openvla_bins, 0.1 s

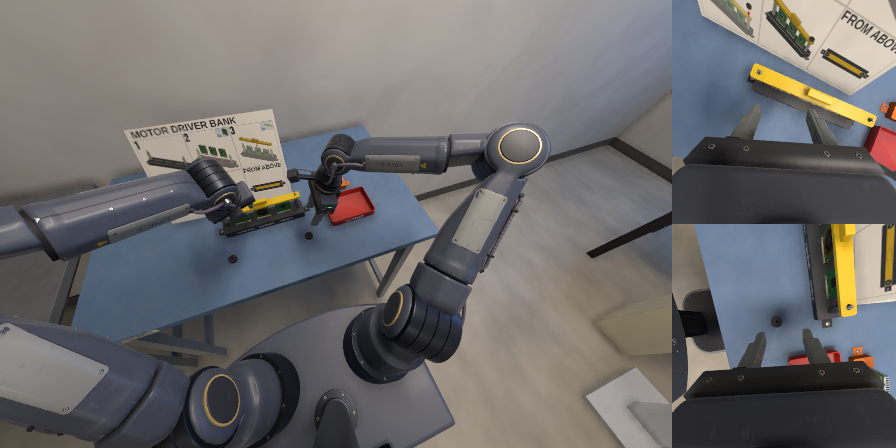R -68 -32 662, -34 53 77, -26 -84 47, 53. L -277 -34 628, -22 18 96, 80 -54 28, 66. Base. Camera 646, 0 -56 -83

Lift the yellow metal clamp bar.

132 124 126 126 130 140 122 134 119 133 132 130 142 152 128 128 128
